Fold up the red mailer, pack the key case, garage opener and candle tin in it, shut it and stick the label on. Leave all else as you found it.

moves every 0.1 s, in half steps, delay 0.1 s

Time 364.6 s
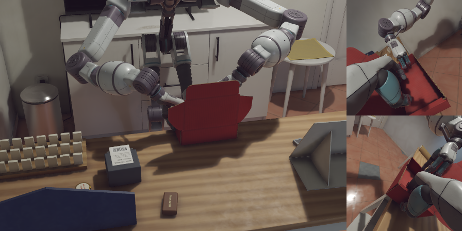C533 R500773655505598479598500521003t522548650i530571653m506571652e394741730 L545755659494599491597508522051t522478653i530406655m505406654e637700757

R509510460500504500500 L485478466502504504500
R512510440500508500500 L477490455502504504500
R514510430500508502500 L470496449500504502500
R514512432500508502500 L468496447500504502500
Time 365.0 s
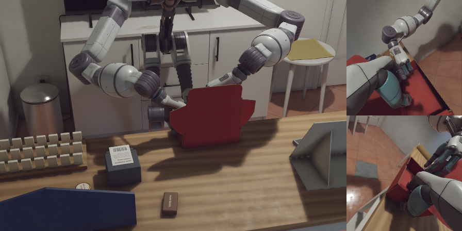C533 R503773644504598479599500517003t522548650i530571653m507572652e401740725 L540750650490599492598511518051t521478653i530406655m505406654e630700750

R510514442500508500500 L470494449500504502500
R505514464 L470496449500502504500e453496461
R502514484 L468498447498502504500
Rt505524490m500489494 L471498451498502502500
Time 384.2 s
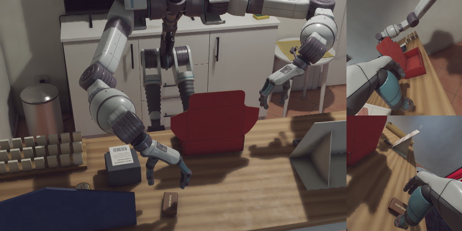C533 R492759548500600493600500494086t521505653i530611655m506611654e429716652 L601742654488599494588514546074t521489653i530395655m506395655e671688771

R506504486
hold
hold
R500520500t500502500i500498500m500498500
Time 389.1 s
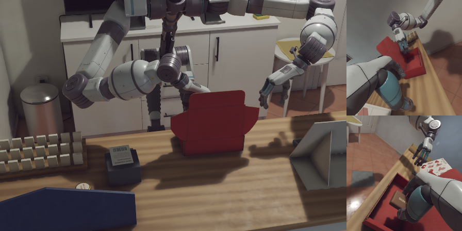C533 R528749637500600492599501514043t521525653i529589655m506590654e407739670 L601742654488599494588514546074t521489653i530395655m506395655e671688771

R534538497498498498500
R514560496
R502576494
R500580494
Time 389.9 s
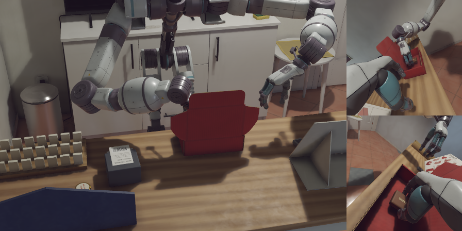C533 R532771636501600491599500515043t521525653i529589655m506590654e409748675 L601742654487599494588514546074t521489653i530395655m506395655e671688771

R500518500
hold
hold
Rt502528493i500481495m500490497
Rt500510498i500493499m500496499
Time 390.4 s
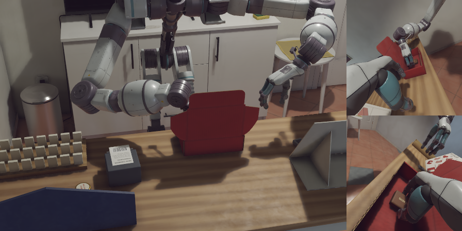C533 R532775636501600491599500515044t521525653i529589655m506590654e408749676 L601742654487599494588514546074t521489653i530395655m506395655e671688771

Rt500499500i500501500m500501500
R500500500
Ri500501500m500501500
Rt500501500i500501500m500501500
Rt500498500i500503500m500503500
Rt500494500i500506500m500507500
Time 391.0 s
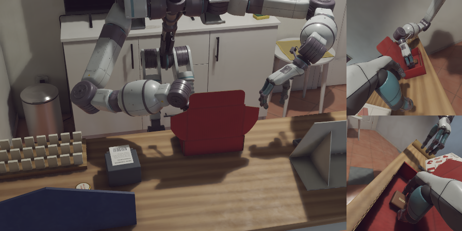C533 R532775636501600491599500515049t521523653i529591655m506592654e408749676 L601742654487599494588514546074t521489653i530395655m506395655e671688771

Rt500495500m500505500
Rt500498500i500502500m500502500
Rt500501500m500499500
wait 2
R500478502 L514506488502502498500t500502500i500498500m500498500
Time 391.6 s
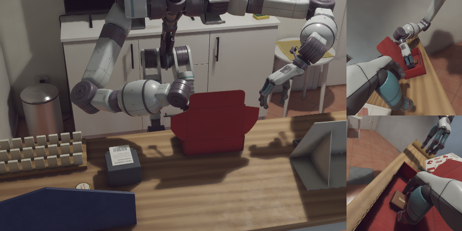C533 R532775636501600491599500515057t521519653i529597655m506597654e408749676 L601742654487599494588514546074t521489653i530395655m506395655e671688771

R500454502 L527514475
R500428502 L547522459504504496500
R500418504 L560530446508506494500
R498422512 L570536436510508494500
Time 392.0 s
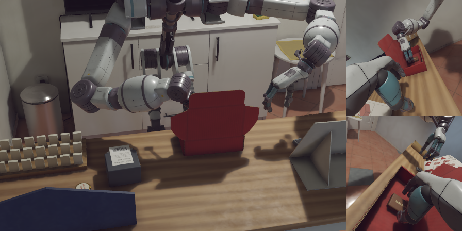C533 R532766636501600491599500515057t521519653i529596655m506596654e409746674 L606744650489599496589512545077t521491653i530393655m506393655e670689766

R495438522 L574542432508508492500e482516426
R487454528502502500500 L570552436508508492500
R477464527502504498500 L560554444508506490500
R454476513502510496500 L545554457508506492500
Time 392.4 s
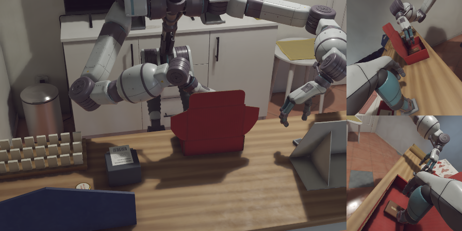C533 R531752640501600491599500514057t521519653i529596655m506596654e408741671 L622753636493600502592506540078t521491653i530393655m506393655e667694751

R428486498502518494500 L533540469506504492500
R400488489504526490500 L518524483
R382488487504530488500
R374486488504530488500
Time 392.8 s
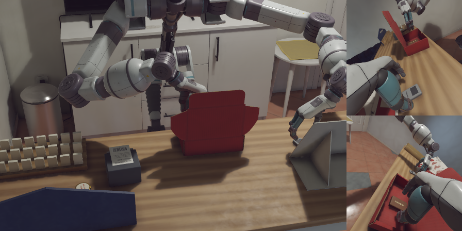C533 R517748641505600492600495502057t521519653i529596655m506596654e393740678 L630762629497600507593500537078t521491653i530393655m506393655e663697742

R374486488504530490500e376466586
R373488484504532490500e379454592
R373488484504532490500
R376488486504532490500
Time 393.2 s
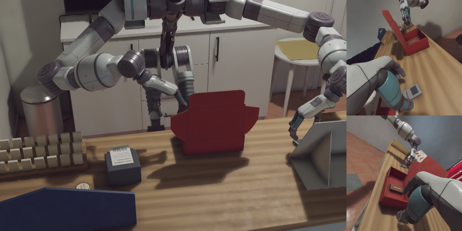C533 R487744638512599492596486476057t521519653i529596655m506596654e361731701 L629762630498600507593500537078t521491653i530393655m506393655e663697742

R382488487502530490500
R402492489502524492500
R428494492502518494500
R462498495
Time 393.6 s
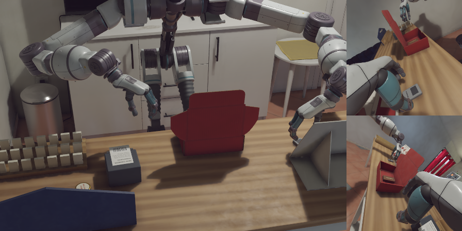C533 R467742635517598490589480459057t521519653i529596655m506596654e347720716 L629761630498600507593500537078t521491653i530393655m506393655e663697742

R488500498
R500500498500500500500
L500500500
R500500500
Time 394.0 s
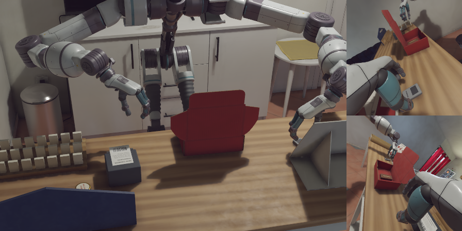C533 R462741635519598490587479455057t521519653i529596655m506596654e343715720 L630762630498600507593500537078t521491653i530393655m506393655e663697742

hold
R500502500 L500498500
R500502500
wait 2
L502516504500498500500t500499500m500502500
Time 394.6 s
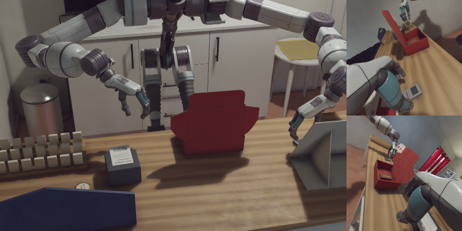C533 R462741635519598490587479455057t521519653i529596655m506596654e343715720 L629761630498600507593500537078t521491653i530393655m506393655e663697742

L502534506500494502500t500495500i500504500m500505500
L504550506500494502500t500492500i500507500m500508500
R500500500 L504556504498494500500t500490500i500510500m500510500e500512506
L502550502t500490500i500511500m500511500
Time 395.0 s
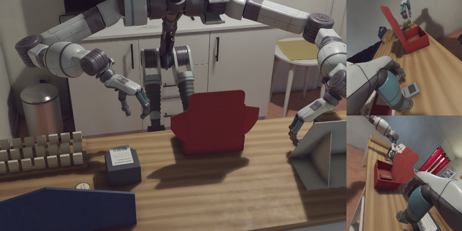C533 R462741635519598490587479455057t521519653i529596655m506596654e343715721 L630767631497600507592500540069t521487653i530397655m506398655e663700743

L500536502t500490500i500511500m500511500
L498520500t500491500i500511500m500511500
L500506500t500491500i500511500m500511500
Lt500490500i500510500m500511500
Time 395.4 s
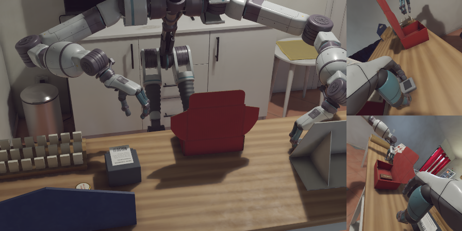C533 R462741635519598490587479455057t521519653i529596655m506596654e343715721 L630776631497600506591500541042t521474654i530411655m506412655e663702743

Lt500495499i500505499m500502499
Lt501480495i499512496m500505497
L500502500t503466489i499520493m501509495
Lt504463487i499523492m501511495
